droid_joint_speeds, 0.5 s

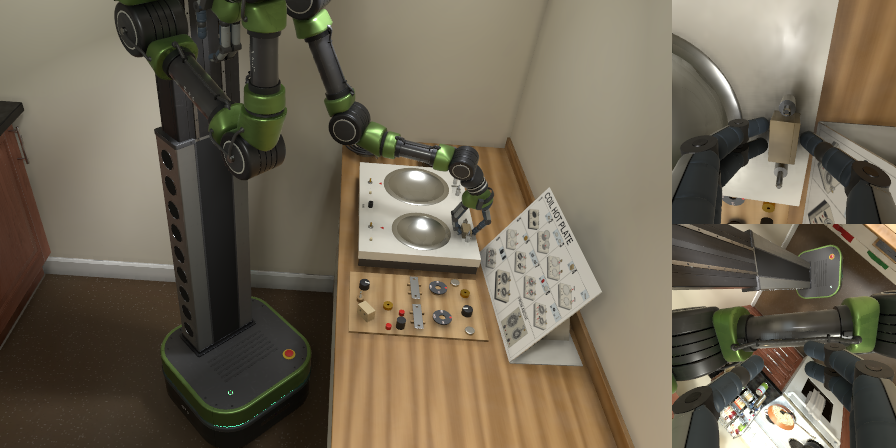R joints -1 61 119 -1 112 1, 304 -213 1597, -47 -1 -88, 88 0 -47, 40, tips 0 -29 145, 12 28 146, -12 28 146. L joints 27 17 72 -11 -55 -159, 559 480 949, -4 -7 -100, 71 70 -8, 31, tips 0 25 145, 12 -23 146, -12 -23 146. Torso joints 825. Base. Camera 1270 -823 2049, -55 57 -62, 68 73 6

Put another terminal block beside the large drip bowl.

[0.00, 0.00, 0.00, 0.00, 0.00, 0.00, 0.68, 0.000, 0.000, 0.000, 0.000, 0.000, 0.000, 0.000, 0.000, 0.000, -0.01, -0.01, 0.09, 0.01, -0.08, -0.01, 0.72, 0.000, 0.002, 0.000, 0.000, -0.002, 0.000, 0.000, -0.004, 0.000, 0.000, 0.000, 0.000, 0.000]
